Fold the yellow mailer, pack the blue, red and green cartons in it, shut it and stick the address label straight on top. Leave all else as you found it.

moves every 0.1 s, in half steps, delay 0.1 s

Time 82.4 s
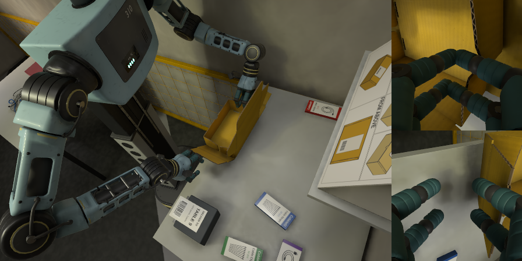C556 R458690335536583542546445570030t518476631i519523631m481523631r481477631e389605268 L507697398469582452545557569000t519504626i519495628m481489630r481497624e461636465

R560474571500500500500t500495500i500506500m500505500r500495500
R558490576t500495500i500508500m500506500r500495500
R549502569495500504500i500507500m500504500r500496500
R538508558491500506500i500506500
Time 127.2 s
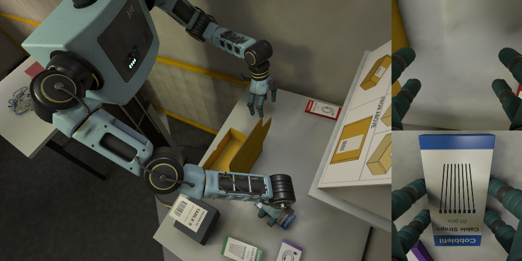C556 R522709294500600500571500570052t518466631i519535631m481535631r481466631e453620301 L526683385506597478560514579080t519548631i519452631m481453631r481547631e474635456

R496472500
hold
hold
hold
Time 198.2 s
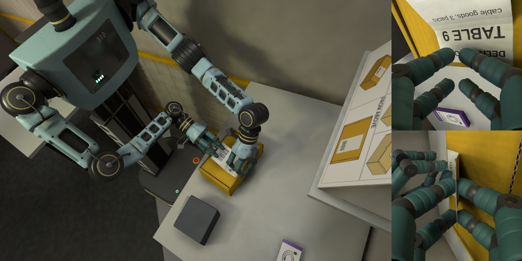C556 R479688343568543441467590528000t519494630i519505631m481506630r481494630e398642317 L497691324473588462575544549002t518508630i519490631m481490631r481510631e466626405

Rt500499500i500501500m500501500r500499500
Rt500497500i500503500m500503500r500497500 Lt500504502
Rt500495500i500505500m500505500r500495500 Lt500506503
Rt500489500i500513500m500511500r500489500
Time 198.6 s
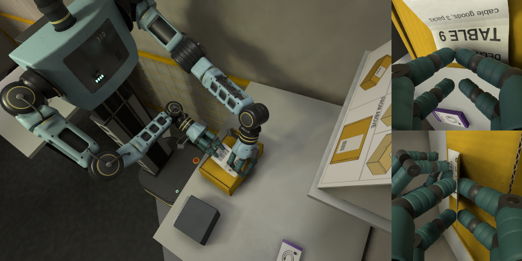C556 R479687343568543441467590528000t519492630i519507631m481508630r481492631e398642317 L497691325473588462575544549000t518506629i519490631m481490631r481510631e466625404

Rt500491500i500514500m500509500r500491500 Lt500507503
Ri500513499 Lt500508504
Ri500509499m500503500 Lt501509504
Rt500500501i500505500
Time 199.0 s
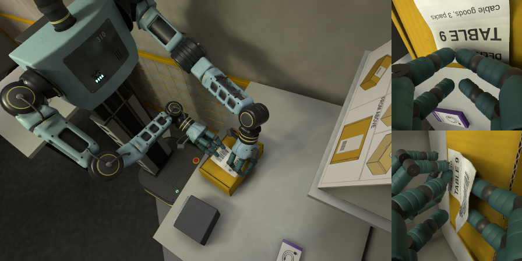C556 R479687343568543441467590528022t519482630i519521630m481517631r481483631e398642317 L497691325473588462575544549000t518506629i519490631m481490631r481510631e466625404

Lt501510504
Ri500500501 Lt500511504
Ri500499501m500499501 Lt500511504
Ri500498501 Lt500512505
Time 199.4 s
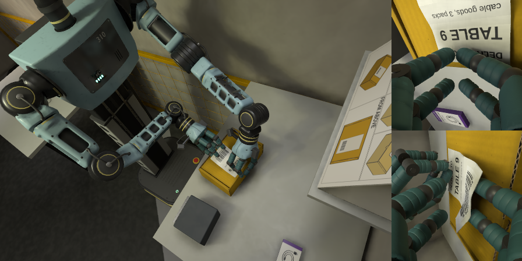C556 R479687343568543441467590528024t519482631i519523631m481519631r481482631e398642317 L497691324473588462575544549001t519507630i519490631m481490631r481510631e466625404

Ri500497501 Lt500512505
Ri500497501m500499500 Lt500513505
Ri500497500
Ri500497500 L497510502t500513504
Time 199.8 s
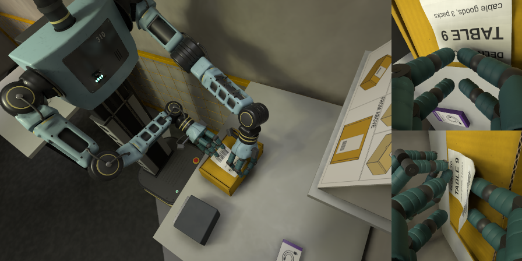C556 R479687343568543441467590528021t519482631i519520632m481518632r481482631e398642317 L497691324473588462575544549002t519508631i519490631m481490631r481510631e466625404

Lt500514504
R500500497
hold
Lt500515504
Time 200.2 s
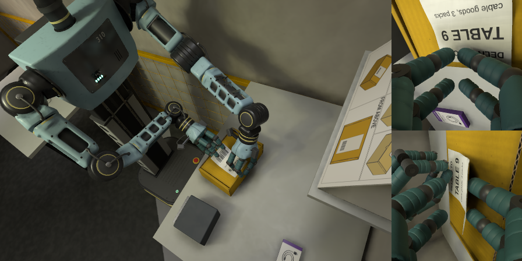C556 R479687343568543441467590528019t519482631i519517631m481518632r481482631e398642317 L497691324473588462575544549002t518508631i519490631m481490631r481510631e466625404

hold
hold
R492500506t500498500i500503500m500502500r500498501 Lt501516504
R483500515t500496500i500505500m500504500r500496501
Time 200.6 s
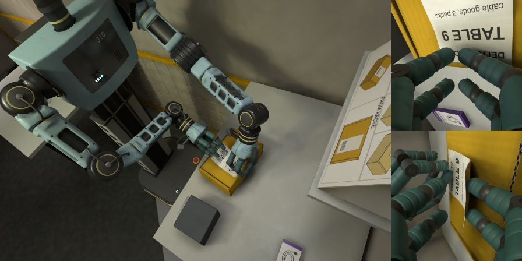C556 R479687343568543441467590528018t519482631i519517631m481518632r481482631e398642317 L497691324473588462575544549002t518509630i519490631m481490631r481510631e466625404

R471498524i500506499r500496500 Lt501516505
R460494534t500495500i500505500m500505500r500495500
R444488539498500497500t500488500i500512500m500512500r500487500 Lt500516505
R429478535496500495500 L498508504t500516505
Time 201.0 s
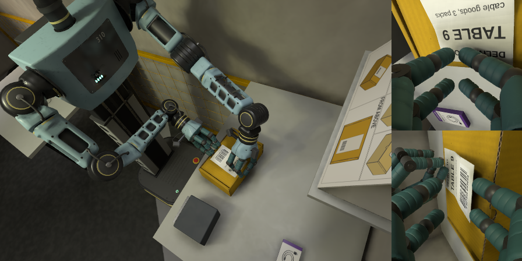C556 R474687347568543441467590528030t519477631i519523631m481523632r481477631e397643318 L497691324473588462575544549003t519509631i519490631m481490631r481510631e466624404

R422468498496500495500 L498494504
R421458454e458482432 L496478505t500516505
R424454420e445466409 L485470516
R427454410 L471472528t500509502
